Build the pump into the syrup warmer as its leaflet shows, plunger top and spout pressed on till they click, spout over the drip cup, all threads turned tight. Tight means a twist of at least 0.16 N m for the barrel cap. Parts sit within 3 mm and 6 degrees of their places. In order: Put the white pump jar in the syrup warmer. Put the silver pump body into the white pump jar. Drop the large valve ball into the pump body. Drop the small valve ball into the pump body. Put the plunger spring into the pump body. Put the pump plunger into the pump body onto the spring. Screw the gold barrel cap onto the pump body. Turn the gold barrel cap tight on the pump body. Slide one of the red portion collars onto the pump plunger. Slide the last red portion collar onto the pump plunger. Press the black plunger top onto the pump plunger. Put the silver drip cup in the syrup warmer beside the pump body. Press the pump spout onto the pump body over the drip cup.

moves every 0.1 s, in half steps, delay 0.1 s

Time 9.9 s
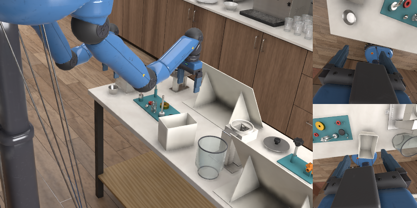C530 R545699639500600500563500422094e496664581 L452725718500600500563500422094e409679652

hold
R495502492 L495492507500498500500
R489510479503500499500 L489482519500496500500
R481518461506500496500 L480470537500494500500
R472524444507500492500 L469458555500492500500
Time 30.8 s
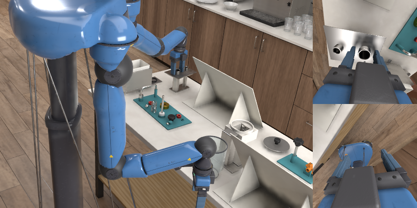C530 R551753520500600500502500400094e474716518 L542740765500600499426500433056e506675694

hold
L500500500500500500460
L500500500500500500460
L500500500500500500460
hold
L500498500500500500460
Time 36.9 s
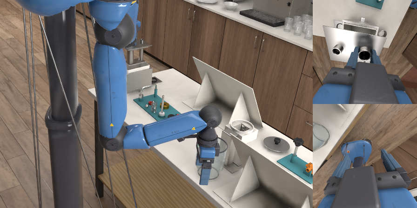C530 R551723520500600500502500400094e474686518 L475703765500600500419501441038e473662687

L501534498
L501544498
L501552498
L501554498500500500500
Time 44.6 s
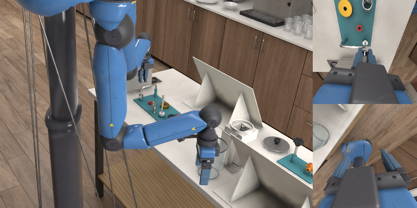C530 R551723520500600500502500400094e474686518 L493735724501600500411500454016e476684645

L467458571502464501500
L468462569502466501500
L468466569500466500500
L467470571500464500500
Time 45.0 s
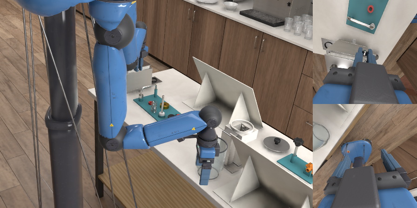C530 R551723520500600500502500400094e474686518 L486726740500600500427500431016e476679660

L469472570500464500500
L469474570502466501500
L468478567502466501500
L475488555500468500500
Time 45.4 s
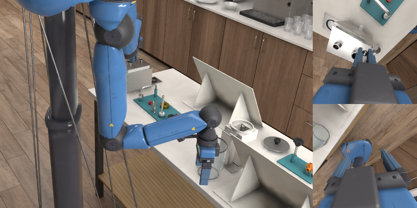C530 R551723520500600500502500400094e474686518 L479721756500600500449500414016e475672675

L483498540500472500500
L487510529502484501500
L490520520
L494516511
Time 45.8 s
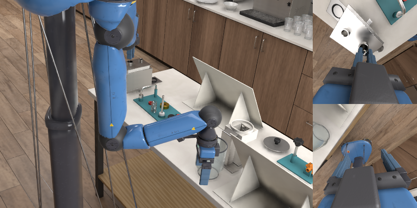C530 R551723520500600500502500400094e474686518 L475722765500600500464500407016e473665684

hold
L500498500
hold
hold
L503506499
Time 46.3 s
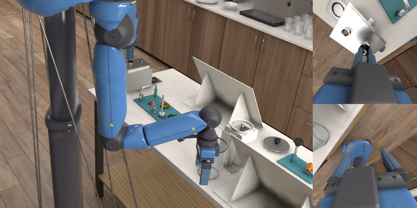C530 R551723520500600500502500400094e474686518 L475723766500600500464500407016e473664685

L503512499
L503512499
L501510498500500500515
L501506498
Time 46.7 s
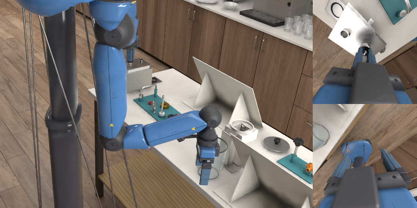C530 R551723520500600500502500400094e474686518 L475725765500600500464500407016e473664685

hold
hold
hold
hold
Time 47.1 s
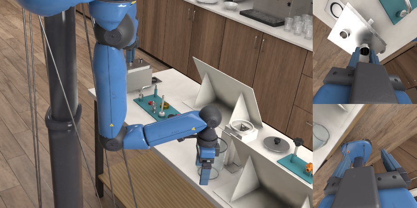C530 R551723520500600500502500400094e474686518 L475726765500600500464500407031e473664685

hold
hold
hold
hold
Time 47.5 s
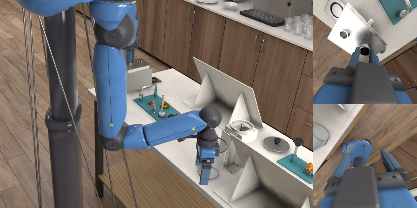C530 R551723520500600500502500400094e474686518 L475726765500600500464500407031e473664685

L503484493500500500491
L510470480500498500500
L520470458500492500500
L531476439498484499500
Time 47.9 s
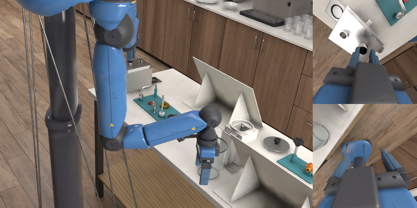C530 R551723520500600500502500400094e474686518 L477722762500600500465500406031e473666683

L540480421498478499500
L545482410498474499500
L549488405498474499500
L549494403498474499500
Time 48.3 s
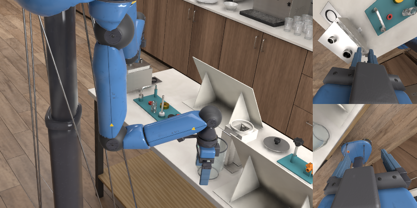C530 R551723520500600500502500400094e474686518 L487717741501600500484500401022e477678664

L549498405498474499500
L549502405500474500500
L549506403500474500500
L549510405498476499500
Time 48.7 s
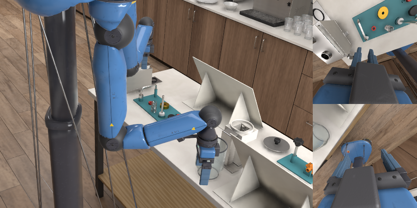C530 R551723520500600500502500400094e474686518 L498717720500600501504501400022e477684647

L549516405498476499500
L547522404498476499500
L546524406496476499500
L547528409498476499500
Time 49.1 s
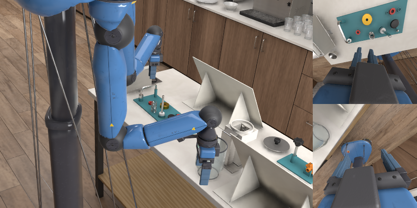C530 R551723520500600500502500400094e474686518 L508721699500600500522500403022e474686631

L547532409498476499500
L545536408498476499500
L546542413498474499500
L544548416498474499500
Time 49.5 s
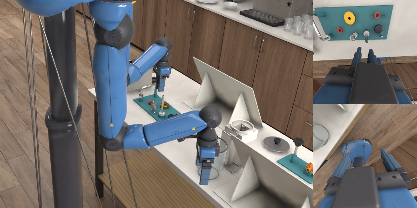C530 R551723520500600500502500400094e474686518 L517728682500600500538500407022e469686622

L538560427499478497500
L531574439499482497500
L521584456
L514588475
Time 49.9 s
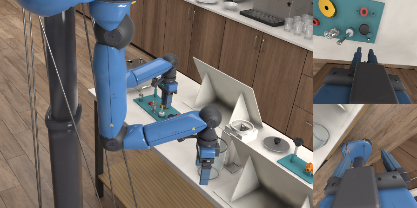C530 R551723520500600500502500400094e474686518 L525742666500600500552500414022e462685618

L507572488
L502550494
L501526498
hold
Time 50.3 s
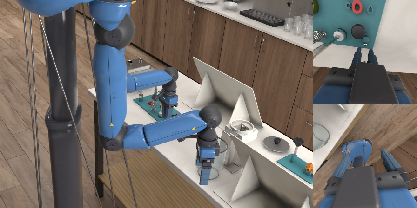C530 R551723520500600500502500400094e474686518 L526757664500600499552499414022e461685619

hold
L499510502
L501522503502498501500
L501526503
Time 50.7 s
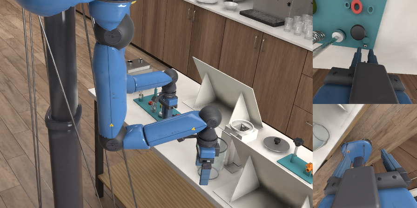C530 R551723520500600500502500400094e474686518 L526758664500600499552499415022e462685619

L501528503
L500526500
L498520499
L500510500
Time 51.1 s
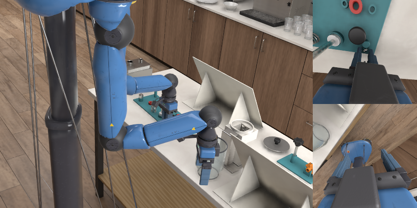C530 R551723520500600500502500400094e474686518 L527764664500600500552500415022e463686620

hold
hold
L500498500500500500478
hold
L498500499
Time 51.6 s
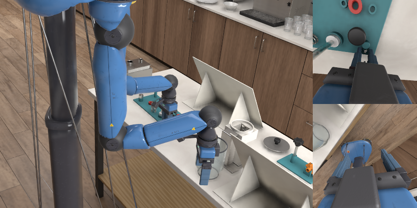C530 R551723520500600500502500400094e474686518 L527765664500600500552500415020e463686620

hold
hold
L500500500
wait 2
L500482500
L500462500
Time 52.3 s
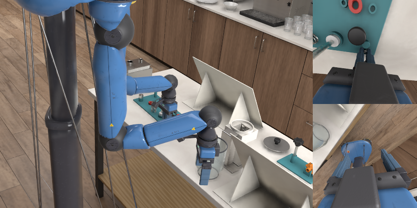C530 R551723520500600500502500400094e474686518 L526765664500600500552500415010e463686620

L500438500
L499418502
L496406509
L492406521
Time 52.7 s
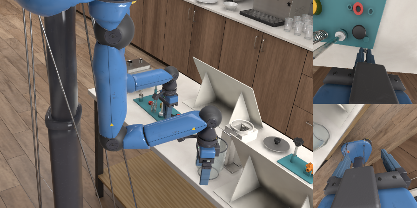C530 R551723520500600500502500400094e474686518 L527752665500600500552500415010e461685619

L486416542499494502500
L481430563499488502500
L474450580500486500500
L470468591500484500500
